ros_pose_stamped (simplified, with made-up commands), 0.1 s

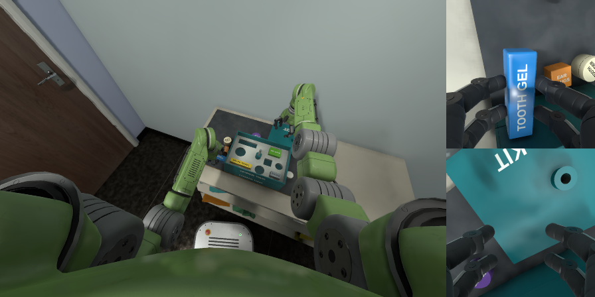R 664 -304 112, 0 1 -100, -77 -64 -1, 54, tips 18 -35 147, 18 35 147, -18 35 147, -18 -35 146. L 480 66 96, 25 -11 -96, 87 -40 28, 28, tips 19 21 147, 18 -22 147, -18 -22 146, -18 22 146. Base. Camera 103 4 787, 52 4 -85, 7 -100 0
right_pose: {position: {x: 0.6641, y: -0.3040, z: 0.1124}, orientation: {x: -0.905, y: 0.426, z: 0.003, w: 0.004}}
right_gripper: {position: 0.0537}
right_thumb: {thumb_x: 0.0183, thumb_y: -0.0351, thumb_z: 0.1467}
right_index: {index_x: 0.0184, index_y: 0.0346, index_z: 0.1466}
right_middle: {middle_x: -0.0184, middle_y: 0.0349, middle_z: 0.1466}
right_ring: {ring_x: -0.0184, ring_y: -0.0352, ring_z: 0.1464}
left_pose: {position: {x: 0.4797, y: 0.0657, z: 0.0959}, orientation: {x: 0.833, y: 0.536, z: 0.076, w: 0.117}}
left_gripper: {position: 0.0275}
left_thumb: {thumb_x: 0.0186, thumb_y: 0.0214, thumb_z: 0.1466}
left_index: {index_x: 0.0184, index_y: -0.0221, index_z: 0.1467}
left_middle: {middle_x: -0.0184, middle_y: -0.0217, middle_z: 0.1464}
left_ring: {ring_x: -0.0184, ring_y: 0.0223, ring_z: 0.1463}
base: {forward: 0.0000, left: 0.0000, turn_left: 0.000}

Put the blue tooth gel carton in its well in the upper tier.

right_pose: {position: {x: 0.6640, y: -0.3038, z: 0.1124}, orientation: {x: -0.905, y: 0.426, z: 0.002, w: 0.004}}
right_gripper: {position: 0.0544}
right_thumb: {thumb_x: 0.0182, thumb_y: -0.0357, thumb_z: 0.1468}
right_index: {index_x: 0.0184, index_y: 0.0348, index_z: 0.1467}
right_middle: {middle_x: -0.0184, middle_y: 0.0353, middle_z: 0.1466}
right_ring: {ring_x: -0.0184, ring_y: -0.0355, ring_z: 0.1464}
left_pose: {position: {x: 0.4797, y: 0.0661, z: 0.1333}, orientation: {x: 0.833, y: 0.536, z: 0.075, w: 0.115}}
left_gripper: {position: 0.0129}
left_thumb: {thumb_x: 0.0186, thumb_y: 0.0164, thumb_z: 0.1452}
left_index: {index_x: 0.0184, index_y: -0.0151, index_z: 0.1447}
left_middle: {middle_x: -0.0184, middle_y: -0.0164, middle_z: 0.1449}
left_ring: {ring_x: -0.0184, ring_y: 0.0165, ring_z: 0.1447}
base: {forward: 0.0001, left: 0.0001, turn_left: 0.000}
